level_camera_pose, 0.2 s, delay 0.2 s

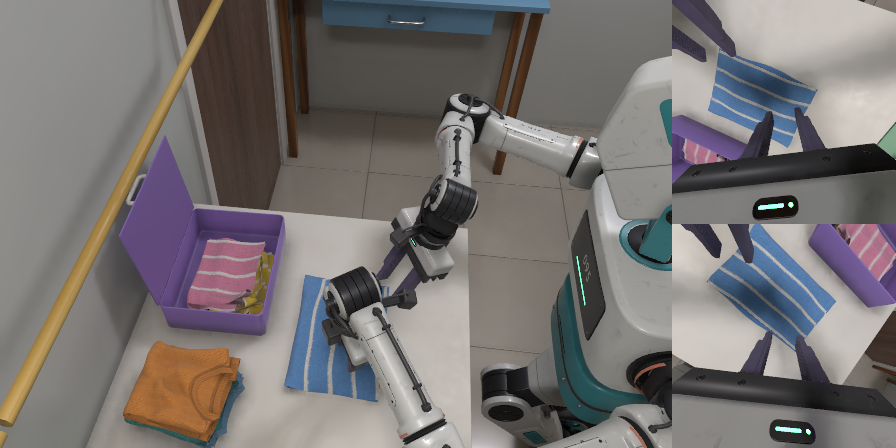R 100 964 711, -34 94 4, -38 -18 91, 44. L 20 963 566, -2 98 21, 37 20 -91, 40. Base. Camera 1054, 0 74 67, 100 0 0
R525741428466594504462482591044 L505741392498598521537520409040 B500500500

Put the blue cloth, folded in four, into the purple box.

R524742423474596505484491598044 L501741395506599511516510402040
